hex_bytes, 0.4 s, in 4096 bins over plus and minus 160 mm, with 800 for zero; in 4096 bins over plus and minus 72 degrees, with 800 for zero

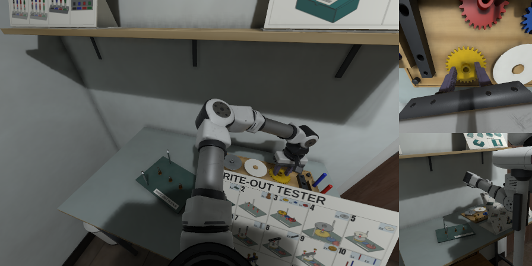R 382 546 383, 0 100 0, -100 0 8, 42. Base. Camera 1474, 0 63 78, 100 0 0

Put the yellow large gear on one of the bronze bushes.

801804808800800800FBF800800800
